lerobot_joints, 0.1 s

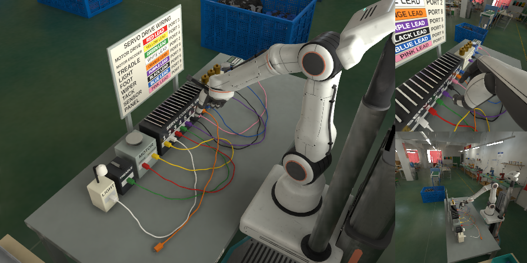R joints 12 -1 134 -74 29 123, 560 -174 157, 40 11 -91, 21 -98 -3, 26, tips 21 34 176, 21 99 178, 9 62 103, -14 58 93, -31 56 82. Torso joints 516. Base. Camera -65 811 1095, 40 -62 -67, -84 -54 -1
{"j1.pos": 12.4, "j2.pos": -1.4, "j3.pos": 134.3, "j4.pos": -73.5, "j5.pos": 29.3, "j6.pos": 122.8, "grip.pos": 19, "thumb_x.pos": 21.2, "thumb_y.pos": 33.9, "thumb_z.pos": 176.3, "index_x.pos": 21.5, "index_y.pos": 99.5, "index_z.pos": 178.3, "middle_x.pos": 9.1, "middle_y.pos": 62.0, "middle_z.pos": 103.2, "ring_x.pos": -13.9, "ring_y.pos": 57.7, "ring_z.pos": 92.5, "little_x.pos": -30.8, "little_y.pos": 56.3, "little_z.pos": 81.6, "t1.pos": 515.5, "forward.pos": 0.0, "left.pos": 0.0, "turn_left.pos": 0.0}

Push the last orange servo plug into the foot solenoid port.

{"j1.pos": 6.8, "j2.pos": -2.3, "j3.pos": 134.8, "j4.pos": -72.6, "j5.pos": 28.4, "j6.pos": 121.3, "grip.pos": 19, "thumb_x.pos": 21.3, "thumb_y.pos": 34.5, "thumb_z.pos": 176.1, "index_x.pos": 21.4, "index_y.pos": 98.6, "index_z.pos": 178.1, "middle_x.pos": 9.0, "middle_y.pos": 62.1, "middle_z.pos": 104.5, "ring_x.pos": -13.9, "ring_y.pos": 57.7, "ring_z.pos": 93.2, "little_x.pos": -29.8, "little_y.pos": 56.3, "little_z.pos": 83.4, "t1.pos": 515.6, "forward.pos": -0.1, "left.pos": 0.0, "turn_left.pos": 0.0}
